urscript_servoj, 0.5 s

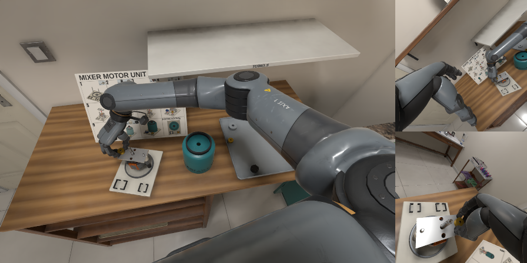R joints 72 20 -76 72 106 -57 -57, 527 126 1027, 0 -1 -100, -36 93 -1, 17, tips 16 30 123, 25 65 125, 6 63 123, -13 40 62. L joints 16 88 43 124 110 -103 25, 389 328 1487, 0 1 -100, -94 35 0, 96, tips 17 13 122, 29 -106 123, 6 -107 125, -18 -107 121. Torso joints 844. Base. Head -20 54. Camera 119 -25 1589, 56 -20 -80, -34 -94 0
servoj([1.2578, 0.3454, -1.3289, 1.2507, 1.8492, -0.9977, -0.9900]) # right
rq_move(209) # right
set_thumb([0.016, 0.030, 0.123]) # right
set_index([0.025, 0.065, 0.125]) # right
set_middle([0.006, 0.063, 0.123]) # right
set_ring([-0.013, 0.040, 0.062]) # right
servoj([0.2719, 1.5441, 0.7583, 2.1682, 1.9151, -1.8051, 0.4390]) # left
rq_move(0) # left
set_thumb([0.017, 0.013, 0.122]) # left
set_index([0.029, -0.106, 0.123]) # left
set_middle([0.006, -0.107, 0.125]) # left
set_ring([-0.018, -0.107, 0.121]) # left
set_torso([0.844])
set_base([0.000, 0.000, 0.0000])
set_head([-0.3433, 0.9347])

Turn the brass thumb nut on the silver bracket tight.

servoj([1.2636, 0.4414, -1.4112, 1.4210, 1.7338, -0.7966, -0.6553]) # right
rq_move(182) # right
set_thumb([0.017, 0.023, 0.123]) # right
set_index([0.026, 0.072, 0.125]) # right
set_middle([0.006, 0.069, 0.124]) # right
set_ring([-0.013, 0.040, 0.064]) # right
servoj([0.2715, 1.5436, 0.7584, 2.1720, 1.9144, -1.8050, 0.4411]) # left
set_base([0.000, 0.000, -0.0002])
